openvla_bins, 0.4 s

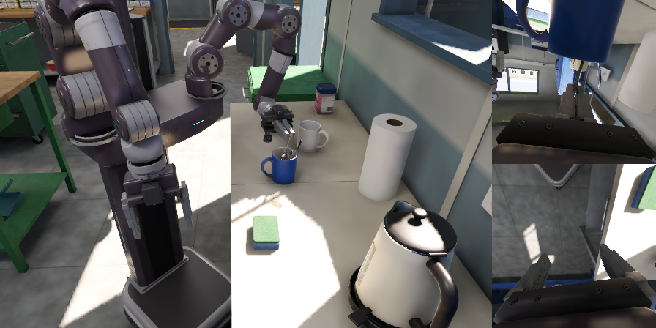R -169 124 688, 9 89 46, 97 -19 17, 94. L 127 -84 1004, 29 56 -77, 96 -17 24, 7. Camera 641, -1 -84 -55

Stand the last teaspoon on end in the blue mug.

128 128 128 128 128 128 254 128 151 144 128 128 128 0
